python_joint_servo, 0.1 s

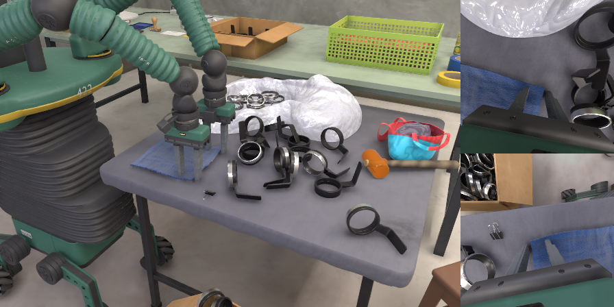R joints -4 63 31 77 -38 49 -48, 543 10 635, 0 0 -100, -100 -8 0, 40. L joints 9 53 16 93 -21 37 -67, 533 174 635, 0 0 -100, 100 8 0, 41. Torso joints 466. Base. Camera 1071 -756 1211, -41 77 -49, 89 46 -1
right.servo_j([-0.072, 1.107, 0.547, 1.352, -0.659, 0.864, -0.846])
right.gripper.move(0.040)
left.servo_j([0.152, 0.925, 0.278, 1.625, -0.371, 0.647, -1.169])
left.gripper.move(0.041)
torso.move(0.466)
base.move(0.000, 0.000, 0.000)

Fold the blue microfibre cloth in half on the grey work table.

right.servo_j([-0.073, 1.109, 0.545, 1.355, -0.660, 0.859, -0.844])
right.gripper.move(0.032)
left.servo_j([0.154, 0.925, 0.277, 1.630, -0.372, 0.642, -1.169])
left.gripper.move(0.033)
